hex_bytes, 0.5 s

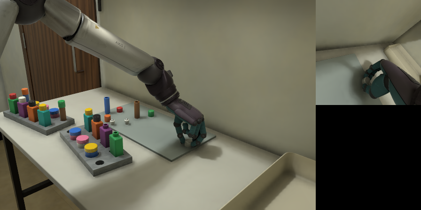R 95 405 744, 0 100 0, 97 0 -25, 15, tips 15 30 123, 25 60 126, 7 61 125, -10 40 60, -21 39 54. Base. Camera 430, 0 37 93, 100 -1 0

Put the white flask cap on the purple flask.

7886464416AF828718FFA7FD80E8068008008008008008007FE80F7E07FA8137E7800800800
